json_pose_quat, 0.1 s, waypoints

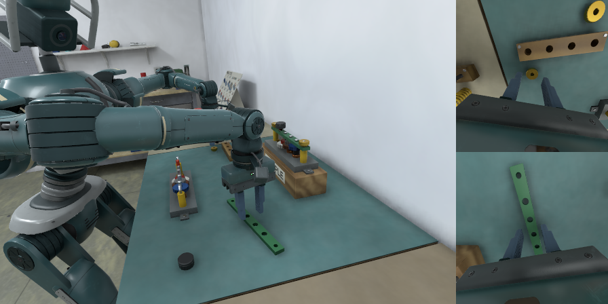R 536 -110 37, 0 0 -100, -81 -58 0, 37. L 344 355 46, -1 0 -100, 2 -100 0, 41. Base. Camera 593 -595 384, -18 91 -37, 98 16 -8
{"right": {"position": [0.536, -0.110, 0.037], "rotation": [0.001, 0.889, -0.458, 0.000], "gripper": 0.037}, "left": {"position": [0.344, 0.355, 0.046], "rotation": [0.000, 1.000, 0.012, -0.003], "gripper": 0.041}, "base": [0.000, 0.000, 0.000]}

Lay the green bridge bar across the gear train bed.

{"right": {"position": [0.536, -0.110, 0.034], "rotation": [-0.001, 0.888, -0.461, 0.002]}, "left": {"position": [0.344, 0.355, 0.042], "rotation": [-0.001, 1.000, 0.016, -0.002]}}
